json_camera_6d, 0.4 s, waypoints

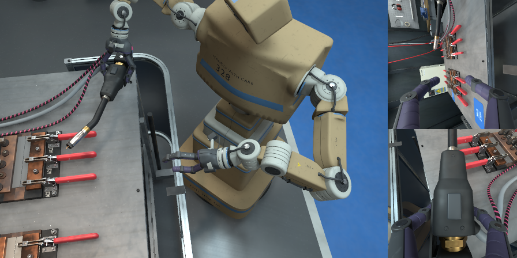R -283 -192 1287, -16 89 43, -98 -21 7, 64, tips 0 -42 146, 0 39 147. L -64 105 1034, -93 15 33, 36 47 80, 50, tips 0 34 146, 0 -33 147. Camera 1163, 2 -50 -87
{"right": {"position": [-0.283, -0.192, 1.287], "rotation": [-0.157, 0.408, -0.899, -0.975, -0.209, 0.075], "gripper": 0.064, "thumb": [0.000, -0.042, 0.146], "index": [0.000, 0.039, 0.147]}, "left": {"position": [-0.064, 0.105, 1.034], "rotation": [0.041, -0.868, 0.495, 0.360, 0.475, 0.803], "gripper": 0.050, "thumb": [0.000, 0.034, 0.146], "index": [0.000, -0.033, 0.147]}}

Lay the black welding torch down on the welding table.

{"right": {"position": [-0.336, -0.217, 1.327], "rotation": [-0.530, 0.245, -0.812, -0.752, -0.577, 0.317], "gripper": 0.050, "thumb": [0.000, -0.005, 0.135], "index": [0.000, -0.015, 0.122]}, "left": {"position": [-0.064, 0.105, 1.034], "rotation": [0.040, -0.868, 0.495, 0.360, 0.475, 0.803], "gripper": 0.050, "thumb": [0.000, 0.034, 0.146], "index": [0.000, -0.033, 0.147]}}
